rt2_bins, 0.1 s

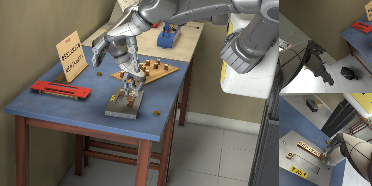R 472 9 68, 14 1 -99, -99 -8 -14, 4, tips 16 37 134, 17 64 135, 7 49 68, -11 47 60. L 445 400 333, 0 0 -100, -100 0 0, 104, tips 9 10 133, 25 -112 135, 6 -113 135, -11 -113 131. Base. Camera 152 1683 815, 15 -90 -40, -97 -21 9

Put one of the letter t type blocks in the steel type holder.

0 128 128 125 128 128 128 255 128 128 128 128 128 128 128 128 128 128 128 128 128 128 128 128 128 128 0 128 128 128 128 128 128 128 128 128 128 128 128 128 128 128
